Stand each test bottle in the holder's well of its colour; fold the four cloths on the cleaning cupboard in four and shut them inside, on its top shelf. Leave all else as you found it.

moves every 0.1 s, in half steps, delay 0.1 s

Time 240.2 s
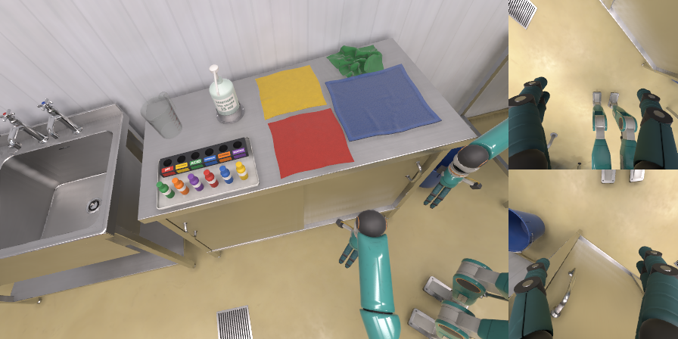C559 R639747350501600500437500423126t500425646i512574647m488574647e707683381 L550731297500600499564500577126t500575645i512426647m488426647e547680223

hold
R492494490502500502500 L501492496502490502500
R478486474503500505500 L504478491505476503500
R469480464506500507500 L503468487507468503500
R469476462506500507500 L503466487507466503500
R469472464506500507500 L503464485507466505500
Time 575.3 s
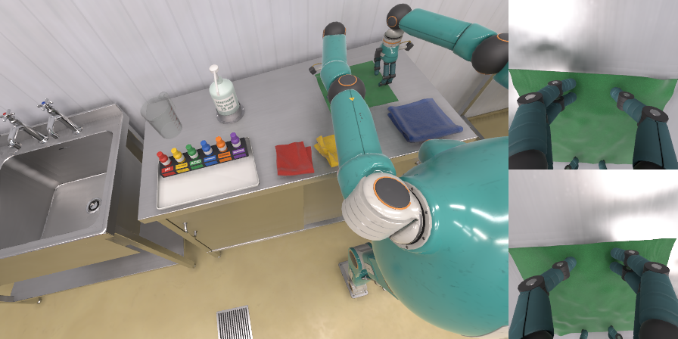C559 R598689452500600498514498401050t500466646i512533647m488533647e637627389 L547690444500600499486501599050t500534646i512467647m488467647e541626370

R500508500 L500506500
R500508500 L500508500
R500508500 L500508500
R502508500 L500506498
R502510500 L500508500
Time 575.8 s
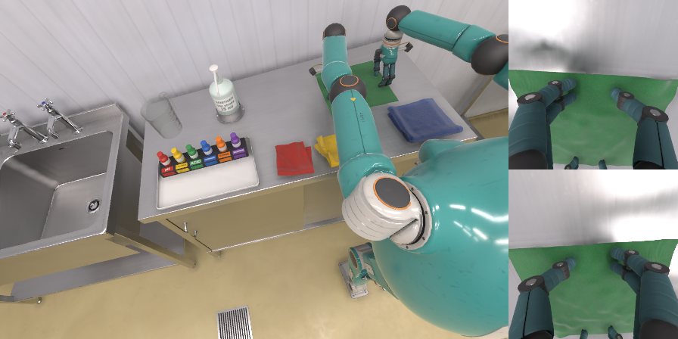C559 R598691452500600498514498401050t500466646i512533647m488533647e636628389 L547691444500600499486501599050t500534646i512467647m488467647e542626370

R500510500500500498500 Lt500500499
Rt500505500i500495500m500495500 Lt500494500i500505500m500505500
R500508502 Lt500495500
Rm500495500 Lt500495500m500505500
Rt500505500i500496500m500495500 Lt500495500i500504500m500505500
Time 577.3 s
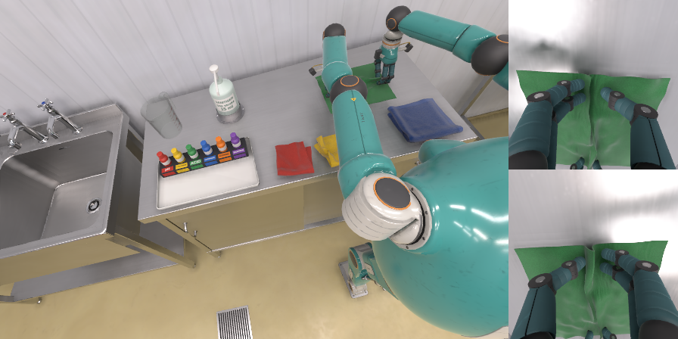C559 R598691452500600499514499401020t500481645i512519646m488516646e637628389 L547691444500600499486501599021t500519645i512480646m488482646e542626370

Rt500504501i500497501m500496501 Lt500496500i500504500m500505500
R502508502i500497501m500496501 Lt500495500i500505500m500506500
Rt500504500i500496500m500495500 L500508500t500495500i500505500m500506500
Rt500505500i500495500m500494500 Lt500495500m500505500
Ri500496500m500495500 Lt500495500i500504500m500505500
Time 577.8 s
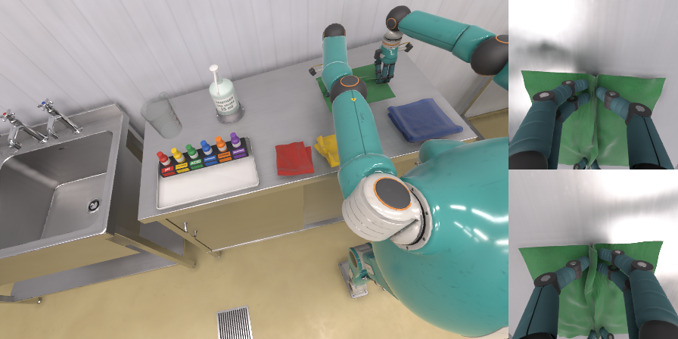C559 R598691452500600499514499401008t500487645i512514646m488510647e636628389 L547691444500600499486501599007t500512645i512486646m488489647e542626370

Rt500504500i500496500m500495500 Lt500496500i500504500m500505500
Rt500504500i500496500m500495500 L500508500t500496500i500504500m500505500
Rm500495500 Lt500495500i500504500m500506500
Rt500499500i500496500m500499500 Lt500500499i500505500m500506499
Ri500495500 L500508502t500500499i500505500m500501499
R500508502i500495500 Lt500500499i500506500
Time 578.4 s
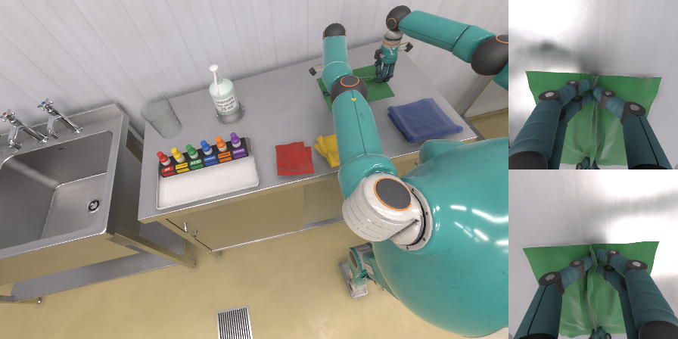C559 R598690452500600499514499401000t500490646i512509647m488505647e636628389 L547691444500600499486501599000t500508646i512491647m488494648e542626370

Ri500495500 L498506502i500506500
Ri500495500 Lt500499500i500506500
Ri500499500m500498500 Lt500495498i500504498m500504498
R502506502t500511495i500493496m500491496 Lt500485493i500511495m500512495
Rt500520490i500486492m500484492 Lt500476487i500517490m500519491
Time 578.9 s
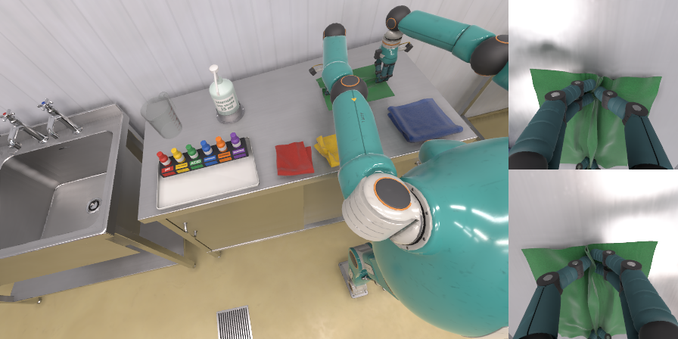C559 R598690452500600499514498401000t500488646i512504647m488505647e636628389 L547691444500600499486501599000t500510646i512496647m488495646e542626370

Rt500527485i500481489m500479488 L500506500t500474484i500520488m500520489
R502506500m500480489 Li500520489
R502508500 L498506498
R504508501t500524486 Lt500475485m500519490
L498508498
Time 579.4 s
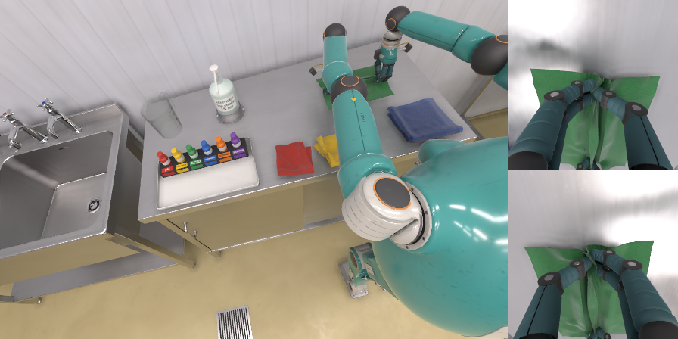C559 R598691452500600499514499401000t500491645i512503646m488502646e636628389 L547691444500600499486501599000t500508645i512496646m488497646e542626370

hold
R504510501 L498510498
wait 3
L496508501
hold
hold
R504508501
hold
hold
R504490501502500500500 L498490500502498500500e449496499
R504472501504498501500 L498472498504498501500e418488498
